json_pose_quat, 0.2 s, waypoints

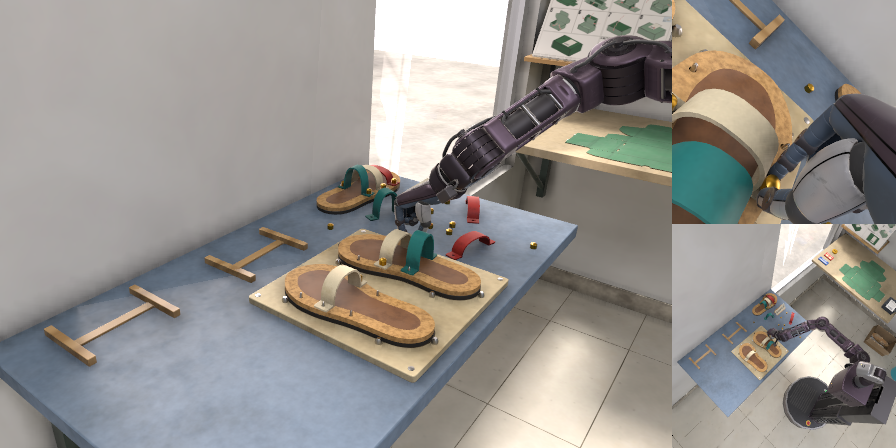R 635 -88 44, 1 0 -100, 99 -17 1, 3, tips 13 27 105, 13 48 106, 6 37 57, -8 34 51, -18 33 46. Base. Camera 339 784 513, 41 -80 -44, -89 -46 2
{"arm": {"position": [0.635, -0.088, 0.044], "rotation": [0.006, 0.765, 0.644, 0.004], "gripper": 0.003, "thumb": [0.013, 0.027, 0.105], "index": [0.013, 0.048, 0.106], "middle": [0.006, 0.037, 0.057], "ring": [-0.008, 0.034, 0.051], "little": [-0.018, 0.033, 0.046]}, "base": [0.000, 0.000, 0.000]}

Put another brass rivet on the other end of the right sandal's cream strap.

{"arm": {"position": [0.635, -0.088, 0.043], "rotation": [0.006, 0.766, 0.643, 0.005], "thumb": [0.012, 0.026, 0.105], "index": [0.013, 0.049, 0.106], "middle": [0.006, 0.037, 0.058]}}
